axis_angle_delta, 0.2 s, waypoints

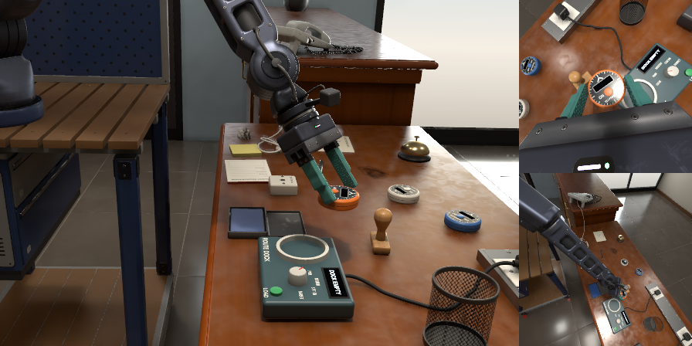R 633 666 866, 37 50 -78, 80 -60 0, 67. Camera 1463 494 1209, -93 4 -36, 4 100 3

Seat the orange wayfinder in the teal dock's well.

position: 1.9 -2.9 -2.1; rotation: 0.09 0.09 -0.99 0.6; gripper: 5.8
